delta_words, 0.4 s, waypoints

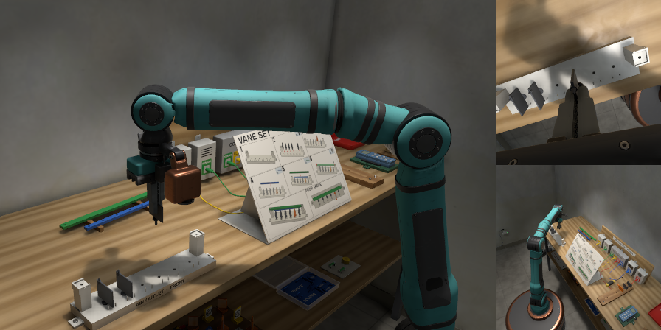R -173 474 938, 0 100 1, 76 -1 65, 2. Base. Camera 649, 2 36 93, 100 -6 0

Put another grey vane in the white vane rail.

R left 18 down 70 near 69 tipnear 1 ccw 6 close 2 B500500500
